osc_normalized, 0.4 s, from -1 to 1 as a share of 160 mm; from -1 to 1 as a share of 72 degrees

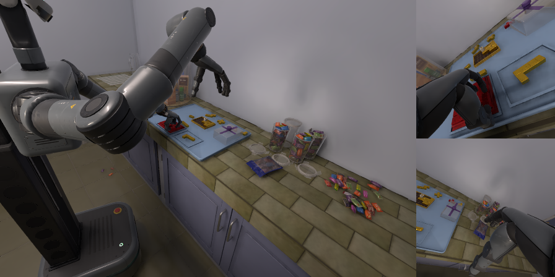R 566 -205 1119, 1 0 -100, 100 0 1, 96, tips 17 -11 123, 29 104 124, 6 105 125, -18 105 121. L 533 145 778, -1 1 -100, -89 -45 0, 17, tips 17 -23 108, 26 -68 109, 6 -45 64, -14 -43 57. Base. Camera 257 -792 1345, 41 74 -54, 90 -44 8

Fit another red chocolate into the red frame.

[0.000, 0.000, 0.000, 0.000, 0.000, 0.000, -1.00, 0.000, 0.000, 0.000, 0.000, 0.000, 0.000, 0.000, 0.000, 0.000, 0.000, 0.000, 0.000, 0.000, 0.000, 0.000, 0.000, 0.000, 0.000, 0.63, -0.007, 0.038, 0.013, 0.006, -0.050, 0.019, 0.000, 0.000, 0.000, 0.000, 0.000, 0.000, 0.000, 0.000, 0.000]
